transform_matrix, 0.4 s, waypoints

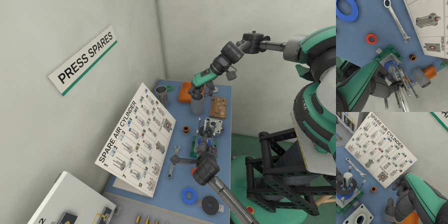R 470 -69 231, -1 0 -100, 98 21 -1, 12, tips 18 28 106, 17 66 108, 6 43 74, -10 40 66, -22 39 59. L 427 83 144, 0 -100 -5, 0 -5 100, 0, tips 15 -37 124, 16 -53 125, 6 -45 62, -10 -42 56, -22 -42 51. Base. Camera 426 465 729, 25 -63 -74, -96 -26 -10
right matrix: -0.208 0.978 -0.013 0.470 0.978 0.208 0.002 -0.069 0.005 -0.013 -1.000 0.231; gripper: 0.012; thumb: 0.018 0.028 0.106; index: 0.017 0.066 0.108; middle: 0.006 0.043 0.074; ring: -0.010 0.040 0.066; little: -0.022 0.039 0.059
left matrix: 1.000 -0.002 0.001 0.427 0.001 -0.051 -0.999 0.083 0.002 0.999 -0.051 0.144; gripper: 0.000; thumb: 0.015 -0.037 0.124; index: 0.016 -0.053 0.125; middle: 0.006 -0.045 0.062; ring: -0.010 -0.042 0.056; little: -0.022 -0.042 0.051
base: 0.000 0.000 0.000

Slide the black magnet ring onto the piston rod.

right matrix: -0.161 0.987 -0.009 0.524 0.987 0.161 0.001 -0.139 0.002 -0.009 -1.000 0.186; ring: -0.010 0.041 0.065; little: -0.021 0.040 0.058
left matrix: 1.000 -0.001 0.003 0.427 0.003 -0.053 -0.999 0.083 0.001 0.999 -0.053 0.098; thumb: 0.017 -0.052 0.119; index: 0.019 -0.039 0.119; middle: 0.006 -0.045 0.063; little: -0.021 -0.041 0.051
